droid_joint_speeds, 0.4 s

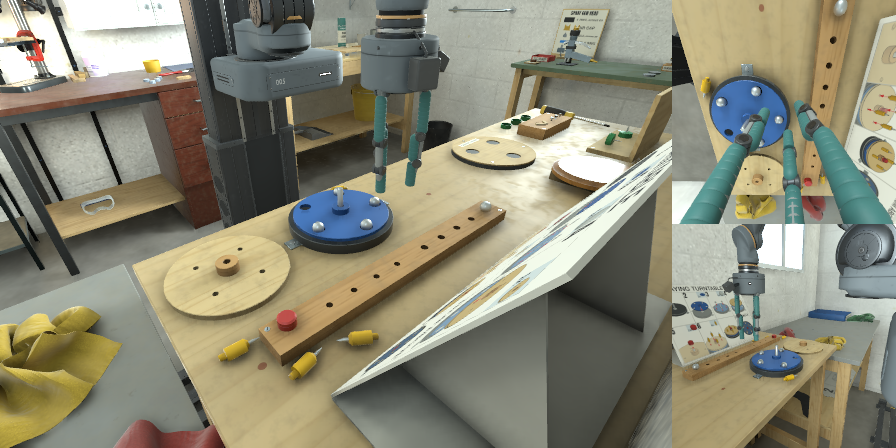R joints 13 -6 31 110 -12 46 28, 562 -80 968, 0 0 -100, 73 69 0, 46. Torso joints 817. Base. Camera 911 -472 1213, -66 52 -54, 63 77 -3

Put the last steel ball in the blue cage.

[-0.39, -0.07, 0.37, -0.62, -0.09, 0.29, 0.38, 0.64, 0.000, 0.000, 0.000, 0.000]
